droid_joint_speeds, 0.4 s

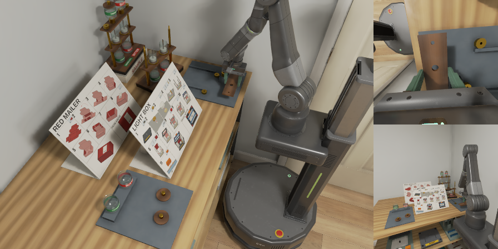R joints 20 35 115 0 30 70, 360 -177 76, 0 0 -100, 100 1 0, 57. Torso joints 534. Base. Camera 162 1042 1165, 22 -61 -76, -94 -34 0

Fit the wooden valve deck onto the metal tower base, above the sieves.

[-0.13, -0.42, -0.41, 0.01, 0.83, 0.14, 0.57, 0.000, 0.000, 0.000, 0.000]
